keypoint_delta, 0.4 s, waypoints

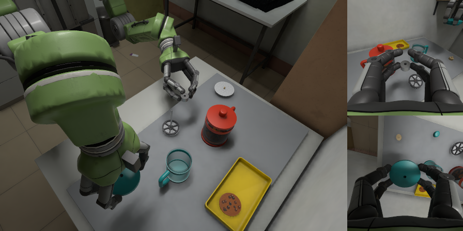R -86 386 132, 0 100 0, 49 0 87, 54, tips 19 -35 146, 18 35 146, -18 35 146, -18 -36 146. L 50 432 398, 30 24 -93, -95 0 -30, 9, tips 18 13 145, 18 -13 145, -18 -17 147, -18 19 147. Base. Camera 600, 3 81 59, 100 -4 0

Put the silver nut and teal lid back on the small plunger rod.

R500500500507500513493500487t500508499i498488498m498488498r498513498 L482506472467500496460500486t500500500i500500500m500507498r500493498 B500500500
